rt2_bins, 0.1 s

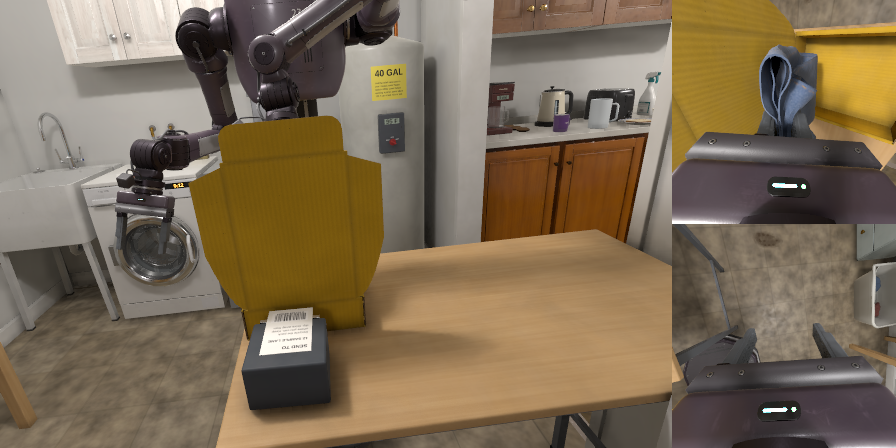R 343 -386 127, 28 -23 -93, -9 -97 22, 81. L 477 -33 251, 58 0 -82, -81 10 -57, 20. Base. Camera 1169 -1 436, -93 7 -35, 10 99 -8

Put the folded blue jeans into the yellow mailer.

0 128 128 128 128 128 128 66 131 128 123 129 128 126 228 128 128 128
